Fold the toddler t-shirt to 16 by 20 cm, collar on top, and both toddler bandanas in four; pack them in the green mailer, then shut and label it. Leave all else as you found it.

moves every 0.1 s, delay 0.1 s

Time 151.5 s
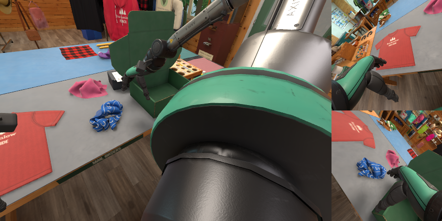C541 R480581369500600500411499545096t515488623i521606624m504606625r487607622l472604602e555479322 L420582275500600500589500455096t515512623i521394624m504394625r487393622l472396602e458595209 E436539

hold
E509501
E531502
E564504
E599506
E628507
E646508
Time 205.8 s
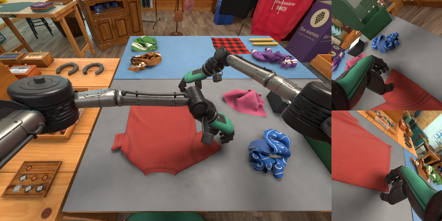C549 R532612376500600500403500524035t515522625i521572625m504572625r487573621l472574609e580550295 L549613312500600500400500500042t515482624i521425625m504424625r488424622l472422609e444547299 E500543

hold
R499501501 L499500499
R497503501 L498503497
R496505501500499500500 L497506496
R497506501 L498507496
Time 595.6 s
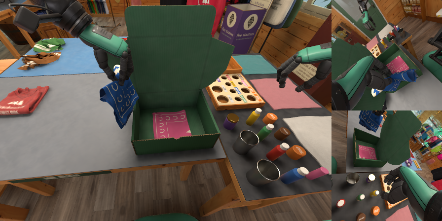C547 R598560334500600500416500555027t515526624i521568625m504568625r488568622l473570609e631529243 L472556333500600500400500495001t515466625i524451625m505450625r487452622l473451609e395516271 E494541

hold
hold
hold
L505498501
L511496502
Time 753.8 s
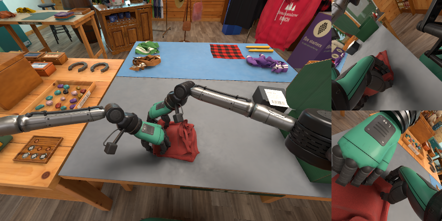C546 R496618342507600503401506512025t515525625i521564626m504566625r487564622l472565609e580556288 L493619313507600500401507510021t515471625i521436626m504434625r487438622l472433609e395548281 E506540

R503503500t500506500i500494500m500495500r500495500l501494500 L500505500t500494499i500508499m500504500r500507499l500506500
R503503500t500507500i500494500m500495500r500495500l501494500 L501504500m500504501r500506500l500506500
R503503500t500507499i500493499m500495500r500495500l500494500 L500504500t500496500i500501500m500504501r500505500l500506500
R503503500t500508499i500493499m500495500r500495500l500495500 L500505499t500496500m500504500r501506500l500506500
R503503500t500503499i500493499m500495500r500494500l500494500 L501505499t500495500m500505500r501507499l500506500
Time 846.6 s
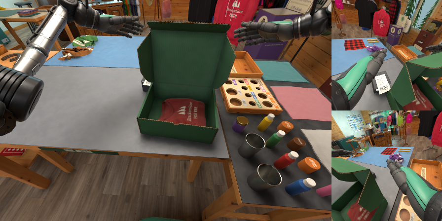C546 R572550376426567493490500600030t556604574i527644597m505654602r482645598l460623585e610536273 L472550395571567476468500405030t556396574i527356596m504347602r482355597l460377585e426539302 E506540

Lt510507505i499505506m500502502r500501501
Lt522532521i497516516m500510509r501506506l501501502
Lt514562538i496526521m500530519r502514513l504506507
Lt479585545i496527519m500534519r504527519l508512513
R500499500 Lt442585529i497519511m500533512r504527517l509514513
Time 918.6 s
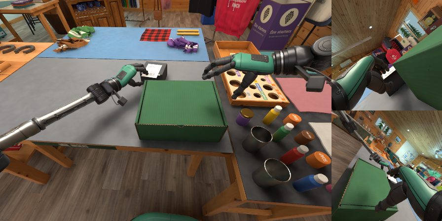C548 R546566337456588517417453531096t515488623i521605624m504606626r487607622l472604602e625536250 L476595388548564560459577450034t515478625i521429625m504429625r487429622l472426609e402565277 E506540

hold
L502500502
L504500505
L506499508
L507499509
L508499509
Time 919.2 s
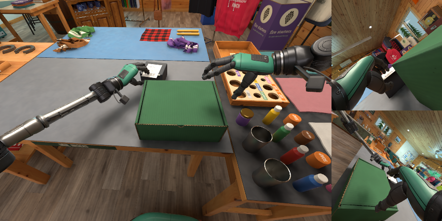C548 R546566337457588517417453531096t515488623i521605624m504606626r487607622l472604602e625536250 L478595391548564560459577450034t515478625i521429625m504429625r487429622l472426609e404565279 E506540

L508499509
L507499508
L505499507
L503500504
hold
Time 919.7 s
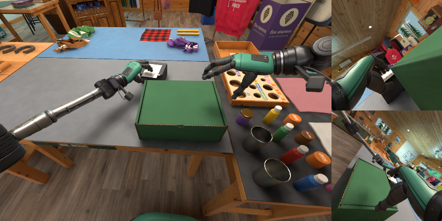C548 R546566337457588517417453531096t515488623i521605624m504606626r487607622l472604602e625536250 L481595394548564560459576450034t515478625i521429625m504429625r487429622l472426609e408564283 E506540

hold
L500499500
hold
Lt500494500i500505500m500505500r500505500l500505500
hold
Lt500494500i500505500m500505500r500505500l500505500
Lt500495500i500505500m500505500r500505500l500505500
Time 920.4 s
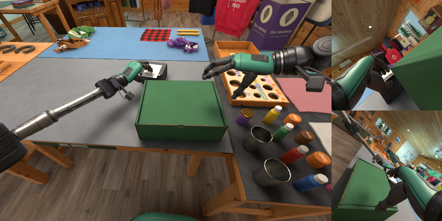C548 R546566337456588517417453531096t515488623i521605624m504606626r487607622l472604602e625536250 L481595395548564560459577450022t515471625i521434625m504434625r487434622l472431609e408564283 E506540

Lt500495500i500505500m500505500r500505500l500505500
Lt500495500i500505500m500505500r500505500l500505500
Lt500495500i500505500m500505500r500505500l500505500
Lt500495500i500505500m500505500r500505500l500505500
Lt500495500i500505500m500505500r500505500l501505500
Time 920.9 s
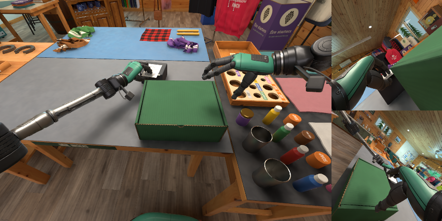C548 R546566337456588517417453531096t515488623i521605624m504606626r487607622l472604602e625536250 L481595395548564560459577450007t515464625i521442626m504442625r487442622l472440609e408564283 E506540

Lt500495500i500506500m500505500r500505500l501505500
Lt500496498i500502499m500501499r500505500l500506500
Lt501488495i500506497m500502498
Lt502482492i499510495m501504497
Lt502483493i499513495m501506497r500501500
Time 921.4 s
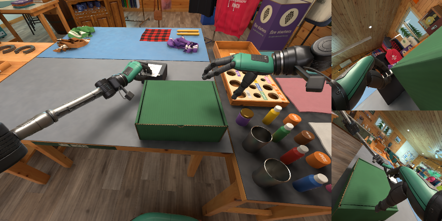C548 R546566337456588517417453531096t515488623i521605624m504606626r487607622l472604602e625536250 L481595395548564560459577451000t516457622i521442625m504443625r487447622l472446609e408564283 E506540

Lt502487495m500507497r501504498
Li500514495r501505498
L500502499
Lm501505498r500502499
L500503499499500500500t501487495
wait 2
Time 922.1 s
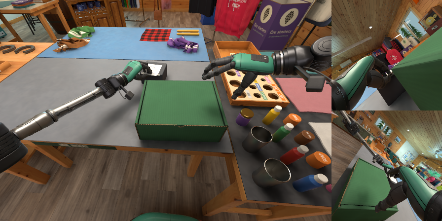C548 R546566337456588517417453531096t515488623i521605624m504606626r487607622l472604602e625536250 L481594395548564560460577451000t516457623i522443625m504445624r487449621l472446609e408564283 E506540

hold
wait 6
L501501499
L501499499t500488495i498514494r501502499
L501496499
L500493499
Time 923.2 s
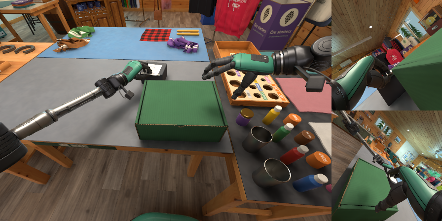C548 R546566337456588517417453531096t515488623i521605624m504606626r487607622l472604602e625536250 L481594395548564560460577450000t516457623i521444625m504446624r488450620l472446609e408564283 E506540

L500491499
L500490500i499512495m500504498r500499500
L501490501
L501489502
L500489501
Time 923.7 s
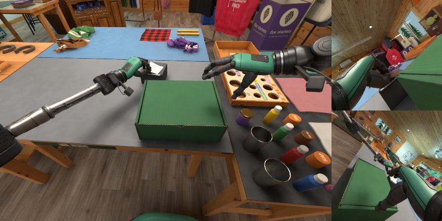C548 R546566337456588517417453531096t515488623i521605624m504606626r487607622l472604602e625536250 L481588395548564560459577450000t515457622i520446624m504446624r488450620l472446609e407561284 E506540

L500490501
L500490502
L501490502
L500491502
L500492502
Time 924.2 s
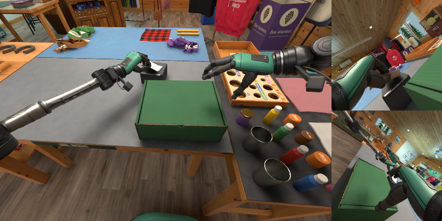C548 R546566337456588517417453531096t515488623i521605624m504606626r487607622l472604602e625536250 L481584396548564560459577450000t515457622i520446624m504446624r488450620l472446609e406558285 E506540

L501493501
L501494501i500510496m500505498
hold
hold
hold
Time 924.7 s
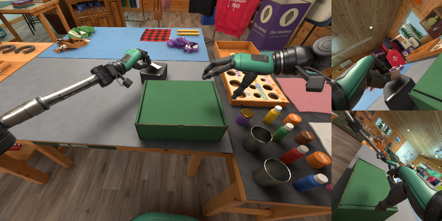C548 R546566337456588517417453531096t515488623i521605624m504606626r487607622l472604602e625536250 L482582397548564560459577450000t515457623i521446624m504446624r488450620l472446609e406557286 E506540

Lm501506497l500501500
hold
L500497500
L500492499500499499500
L500487499
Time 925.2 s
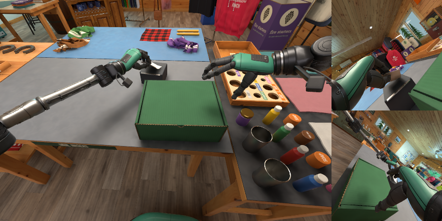C548 R546566337456588517417453531096t515488623i521605624m504606626r487607622l472604602e625536250 L482581397548564560460577450000t515457623i521446624m505446624r488450620l472447609e405556285 E506540

L500485499500499499500
L500483500501499499500
L500482500501499498500
L500482500500498498500
L500481500500498498500
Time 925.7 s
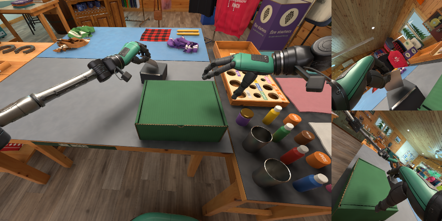C548 R546566337456588517417453531096t515488623i521605624m504606626r487607622l472604602e625536250 L482573397548563561463578450000t515457623i521446624m505446624r488450620l472447609e404555285 E506540

L500483499501498498500
L500484497501498498500t502489496
L502485494501498498500
L505484489501498497500
L508485484501498497500
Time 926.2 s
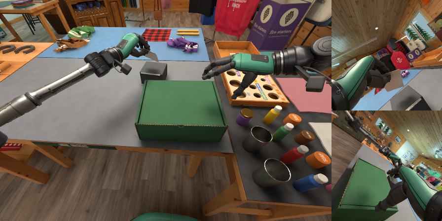C548 R546566337456588517417453531096t515488623i521605624m504606626r487607622l472604602e625536250 L483564394548560564469580449000t515457623i521447624m505446624r488450620l472447609e403557283 E506540

L510485480500498497500
L511486477501497497500
L512487474501497496500
L512491473501497496500
L512493473501498496500i499511496m500507496
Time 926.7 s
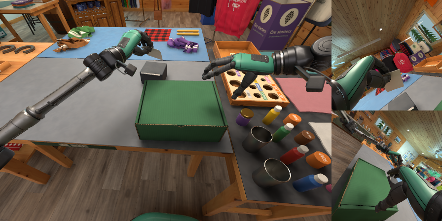C548 R546566337456588517417453531096t515488623i521605624m504606626r487607622l472604602e625536250 L488557382549556567476582449000t515457623i521447624m505446624r488450620l472447609e403568276 E506540

L512497475501498497500
L512498476501498497500
L512500477501497497500
L512501477500497497500
L512501478500498498500
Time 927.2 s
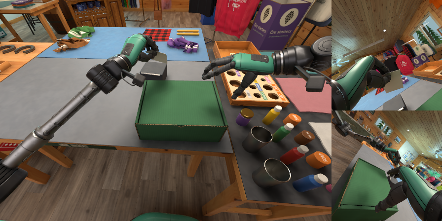C548 R546566337456588517417453531096t515488623i521605624m504606626r487607622l472604602e625536250 L494557371549553570482584449000t515457623i521447625m504446624r488450620l472447609e408579269 E506540

L512500478501498498500
L512500477501498497500
L511500477501498497500
L511501478500498498500
L511501478500498498500
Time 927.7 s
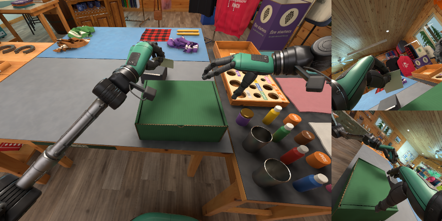C548 R546566337456588517417453531096t515488623i521605624m504606626r487607622l472604602e625536250 L500557359548550572488585449000t515457623i521447625m504446624r488450620l472447609e414588261 E506540

L512501479500498498500
L511500480501498497500
L511500480
L510500481501499498500
L510501482500498498500
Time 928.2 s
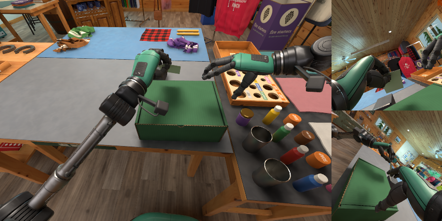C548 R546566337456588517417453531096t515488623i521605624m504606626r487607622l472604602e625536250 L505557349548547574493586450000t515457623i521447625m504446624r488450620l472447609e422595253 E506540

L509501483500498498500
L509501483500499498500
L508501485501499499500
L507500487501499499500
L507500488500499499500
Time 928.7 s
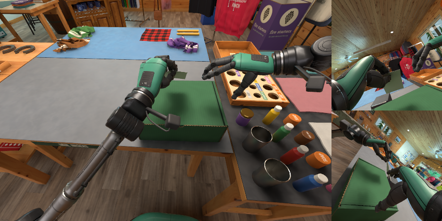C548 R546566337456588517417453531096t515488623i521605624m504606626r487607622l472604602e625536250 L509557342547545576496587450000t515457623i521447625m504446624r488450620l472447609e428599245 E506540

L505501491
L503500495500500499500
hold
hold
hold
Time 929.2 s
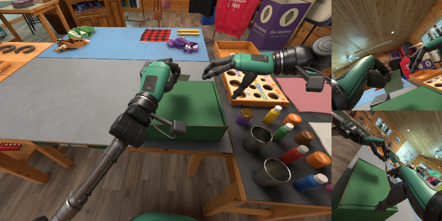C548 R546566337456588517417453531096t515488623i521605624m504606626r487607622l472604602e625536250 L511557339548545575497587450000t515457623i521447625m504446624r488450620l472447609e431600243 E506540

Rt500510501i500495501m500494500r500494500l500496502 L501504502
Rt500516501i500489501m500489500r500489500l500492504 L504507504
Rt500515501i500488501m500489500r500489500 L505510505i499511495m500506497
Rt499512500i500489500m500489500r500489500l500495503 L506511505
Rt499506500i500489500m500489500r500488500l500494503 L506512505
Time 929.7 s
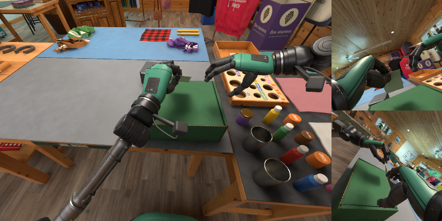C548 R546566337456588517417453531073t515505624i521592626m504594626r487594622l472597606e625536250 L512561341548545576497587450000t515457623i521447625m504447624r488450620l472447609e433601242 E506540

Rt500506500i500490500m500488500r500488500l501492503 L506512505
Rt500506500i499500500m500500499r500495500l501492502 L505512504
Rt501519498i499495499m500499499r500498500l500493501 L505513504
R498499501499499499500t500499500i500500499m500499500r500498500 L503512502
R497498502498499497500t501510499i500491500m500492500l500498500 L502511501
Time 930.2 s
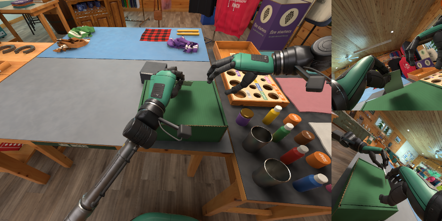C548 R545566338457589516417454531051t515517624i521582625m504585625r488583622l472585609e625536251 L515568343548545576497587450000t515457623i521447625m504447624r488450620l472447609e437602239 E506540

R495498503498499496500t500492500i500499500m500496500l500499500 L500509500e501501495
R494497503498499495500t500495500m500498500 L500509500e500501496
R492498503497498494500 L500507499e499501496
R491497504497498493500 L500506498e498500496
R490498505496498493500 L499506496e496500496
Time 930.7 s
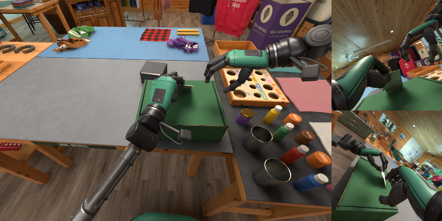C548 R543565339465593511412463531054t515512624i521581625m504581625r488582622l472584609e622533256 L515571343548545576497587450000t515457623i521447625m504447624r488450620l472447609e437602237 E506540

R490498505496498493500 L499507494e496500495
R489499506496497492500 L500507493e498500492
R488499506496497492500 L500505493e500500490
R487498506496498492500 L500505493e502500489
R488499506496498492500 L499506493e502500489
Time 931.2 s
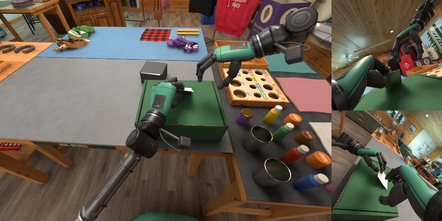C548 R537565342478598502407479529054t515512624i521581625m504581625r488582622l472584609e616530266 L515575339548545575497587450000t515457623i521447625m504447624r488450620l472447609e436602232 E506540

R487500506496498492500 L499506494e500500491
R487502507496498492500 L500506495e498500494
R486506507496498492500 L500506496e497500496
R486508507497498493500 L500506497e497499496
R486511507497498493500 L500506497e499499495
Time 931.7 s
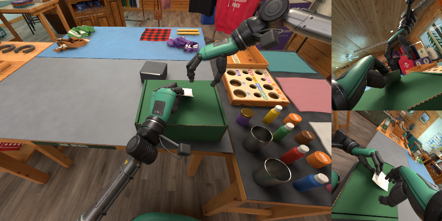C548 R531568345491599494404493527054t515512624i521581625m504581625r488582622l472584609e607526275 L515578337548545576497587450000t515457623i521447625m504447624r488450620l472447609e436602229 E506540

R488512506497498494500 L500505497i499512494e501500494
R488513506497498494500 L500505497e501500495
R489512505498498495500 L500504497e498500497
R490511505498499496500 L500504498e496499499
R492509504499499496500 L499503498e496499501
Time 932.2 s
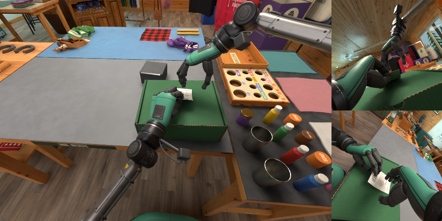C548 R526573347500599489403503524054t515512624i521581625m504581625r488582622l472584609e599526282 L515580336548545575497587450000t515457623i519447624m504447624r488450620l472447609e435602227 E506540

R495505502 L500501499e497499501
R498501500500500499500 Le499500500
hold
hold
R500500500
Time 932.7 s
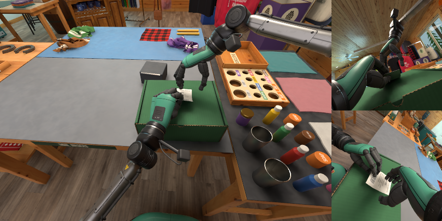C548 R525575348502599489403505524054t515512624i521581625m504581625r488582622l472584609e597526283 L515581336548545575497587450000t515457623i519447624m504447624r488450620l472447609e434602227 E506540

R500501501
R500504501
R500507500
R500509500
R501510501
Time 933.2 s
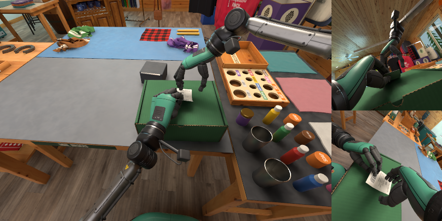C548 R525577348502599489403505524054t515512624i521581625m504581625r488582622l472584609e597527284 L515581336548545575497587450000t515457623i519447624m504447624r488450620l472447609e434602227 E506540

R501511501
R501511501
R500511501
R500510501
R500509501
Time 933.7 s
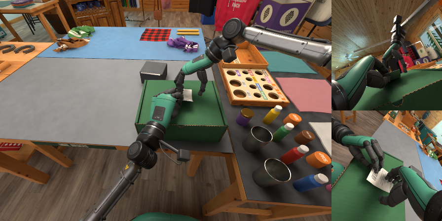C548 R525583349502599489403505524054t515512624i521581625m504581625r488582622l472584609e596530284 L515581336548545575497587450000t515457623i519447624m504447624r488450620l472447609e434602227 E506540

R501505500
R501504500
hold
hold
Rm499501501 Lt501494498i501506498m500503499
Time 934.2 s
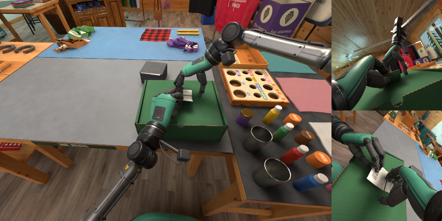C548 R525584349502599489403504524054t515512624i521581625m504581624r488582622l472584609e596531284 L515581336548545575497587450000t515458623i519447624m504447624r488450620l472447609e435602227 E506540

Ri501501500 L500498499t501500500i500501500m500501500
Ri501501501 L500497499t500501500i500499500m500499500r500499500l500499500
Rm499502502 L500496499t500502500i499498500m500498500r500498500l500498500
L500496499t500501500i499497500m500497500r500497500l500497500
L500497498t501501499i500497500m500496500r500496500l500496500
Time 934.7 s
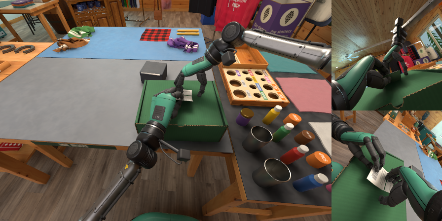C548 R525583349501599489403504524054t515512624i521581626m504581625r488582622l472584609e596531284 L515580336548545576497587450002t514462624i519445625m504445624r488448620l472446609e434601228 E506540

L500497497t501509499i500491500m500491500r500488501l500491500
Rm499503501 L500497496t502511500i501491501m500491501r500487501l500487500
L499496495t502510500i501492501m500493501l500490500
L499496493t503506500l501494500
L499496491i501498500r499498500
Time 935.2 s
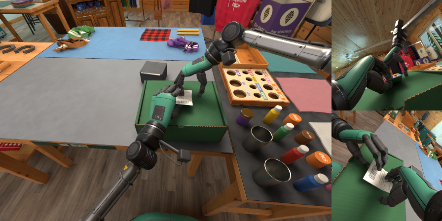C548 R525583349501599489403504523054t515512624i521582626m504581625r488582622l472584609e596531284 L515579334548545576497587450026t514476624i520435625m504435625r488434621l472432609e433601227 E506540

R501503500m499503501 L498497489t503501499m500499500
L497497486t504499499
Rm499504501 L497497484t504497499e494497487
L496496481t503496500e493497485
Ri499500499 L496497483t501496500e494496484
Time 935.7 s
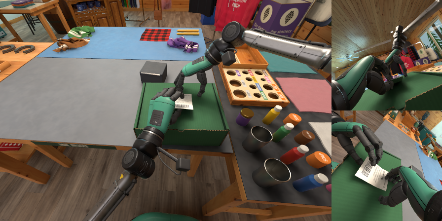C548 R525583349502599489403504524055t515512624i522582626m504582625r488582622l472584609e596531284 L513577327548545576497587450027t517475623i521434625m504434625r487433621l473431609e431600222 E506540

L497499489t500497501e497497489
Lt499498501e499499496
L500501500
Lt499499500
Lt499499500
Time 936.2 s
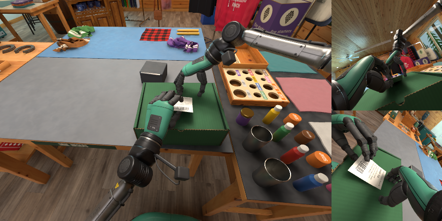C548 R525583349502599489403504524054t515512624i521582625m504582625r488582622l472584609e596531284 L513577324548545576497587450023t516472624i521434625m504434625r487433621l473431609e430600219 E506540

Lt498499500
hold
Lt499500500
hold
R500502500499500499500 Lt500501500
R500498500499500498500m500502501
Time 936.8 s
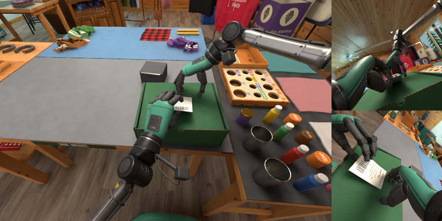C548 R525583349502599489403504524055t515512624i521582625m504582625r488582622l472584609e596531284 L513577324548545576497587450023t515472624i521434625m504434625r487433621l473431609e430600219 E506540

R500494499498500496500 Lt500501500
R499489498498500495500
R498487496499500495500m500499500
R498489494499500495500m500498499e498488500
R498492491e501489499
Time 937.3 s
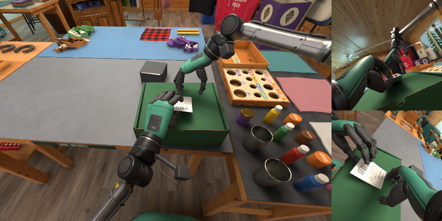C548 R525579348509599487404512524055t515512624i521582625m504583626r488582622l472584609e595527285 L513577324548545576497587450024t515473624i521434625m504434625r487433621l473431609e430599219 E506540

R498494486
R498496482500500499500
R498497481
R498499482
R500504487
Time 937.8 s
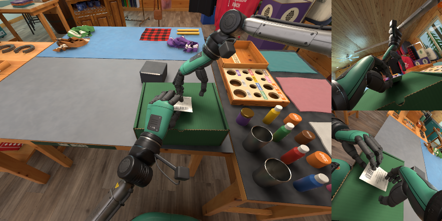C548 R524577340511599487404514523054t515512624i521582625m504581625r488582622l472584609e599524282 L513576324548545575497587450024t515473624i521434625m504434625r487433621l473431609e430599219 E506540

R500508492
R500512496 Lt501500500
R500513498
R501513499
R501510499
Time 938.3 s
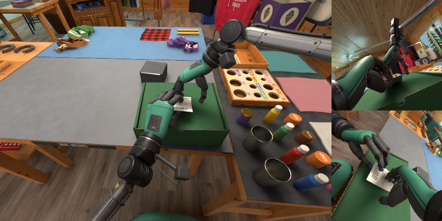C548 R524582337511599487404514523054t515512624i521581625m504581625r488582622l472584609e601527281 L513577324548545575497587450024t515473625i521434625m504434625r487433621l473431609e430599219 E506540

R501508500
R501509500
R502510500i501500501m500501501
R502511499i501501501 Lt500498499
R502512499r500501500 Lt500497499
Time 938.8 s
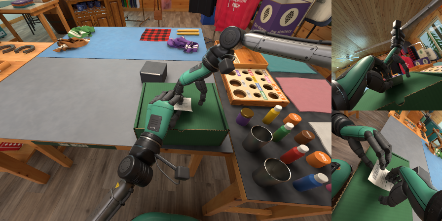C548 R524583338509599488404511524053t515512624i521580625m504580624r488581622l472584609e601528281 L513577325548545576497587450027t515475625i521434625m504434625r487433621l473431609e431600219 E506540

R503513499i500502501m500503502 Lt501496499
Ri500503501
Rm500504503r499502500 Lt500499500
Ri500503500r499502500
Rm499505503r499503501 Lt500501500
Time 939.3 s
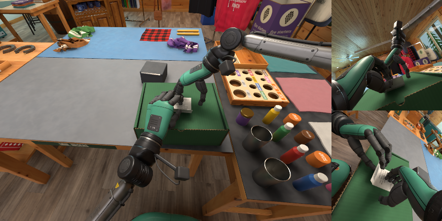C548 R524584338508599489403511524053t515512624i521580626m504579624r487581621l472584609e602528281 L513576324548545576497587450023t515472624i521434625m504434625r487433621l473431609e431600219 E506540

Rr500502501
Ri500503500m499506504
hold
Rm499507504
Rr500503500
Ri500499500m499508504
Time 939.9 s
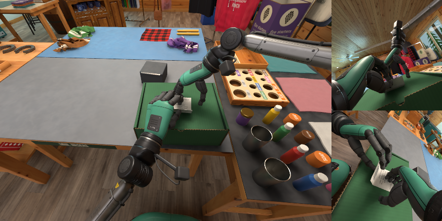C548 R524583338508599489403511524054t515512624i521583626m504579624r487582622l472584609e602528281 L513576324548545576497587450024t515473624i521434625m504434625r487433621l473431609e431600219 E506540

hold
Rm499509504r501502500 L501501500
Ri500499500 L501502499
Rm499510504 L500503497
Rr500500501 L500503497
Rm499511504 L500502496
